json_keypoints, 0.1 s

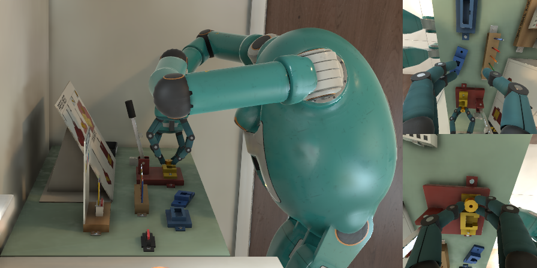R 338 -291 50, -1 -1 -100, -99 -11 1, 17, tips 0 -17 145, 12 17 146, -12 17 146. L 355 -8 150, 0 -1 -100, 100 1 0, 47, tips 0 33 145, 12 -32 147, -12 -32 147. Base. Camera 482 1584 566, -13 -97 -22, -99 12 5
{"right": {"points": [338.8, -290.1, 169.9, 356.6, -288.6, 49.8, 319.8, -292.8, 50.0], "thumb": [0.0, -17.3, 145.1], "index": [11.5, 16.8, 146.0], "middle": [-11.5, 16.8, 146.5]}, "left": {"points": [355.0, -7.1, 269.7, 388.3, -7.6, 149.7, 321.2, -8.2, 149.8], "thumb": [0.0, 32.5, 145.4], "index": [11.5, -31.5, 146.7], "middle": [-11.5, -31.9, 146.8]}, "base": [0.0, 0.0, 0.000]}

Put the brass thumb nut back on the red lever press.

{"right": {"points": [338.8, -288.9, 170.0, 349.3, -288.8, 49.9, 327.0, -290.2, 50.0], "thumb": [0.0, -8.3, 142.1], "index": [11.5, 9.8, 144.0], "middle": [-11.5, 8.8, 144.5]}, "left": {"points": [355.0, -6.8, 269.8, 388.4, -7.3, 149.7, 321.2, -7.9, 149.8], "thumb": [0.0, 31.9, 145.5], "index": [11.5, -31.7, 146.7], "middle": [-11.5, -32.1, 146.8]}, "base": [0.0, 0.1, 0.000]}
